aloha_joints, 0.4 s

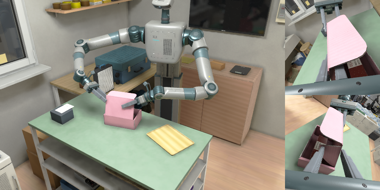R joints 64 68 -86 96 -39 47 -109, 573 -273 171, 13 84 -52, 95 5 32, 51. L joints 50 25 -69 99 -103 36 -47, 594 -134 157, 16 -88 -45, -95 0 -33, 11. Torso joints 808. Base. Camera 1900 463 1000, -83 -30 -47, -33 94 -2
[0.871, 0.429, -1.200, 1.727, -1.796, 0.629, -0.813, 0.09, 1.121, 1.179, -1.499, 1.684, -0.673, 0.821, -1.897, 0.40, 0.808, 0.000, 0.000, 0.000]

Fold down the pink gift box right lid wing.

[0.745, 0.454, -1.200, 1.841, -2.168, 0.505, -0.840, 0.00, 0.887, 1.264, -1.379, 1.823, -0.594, 0.580, -2.321, 0.40, 0.808, 0.000, 0.000, 0.000]
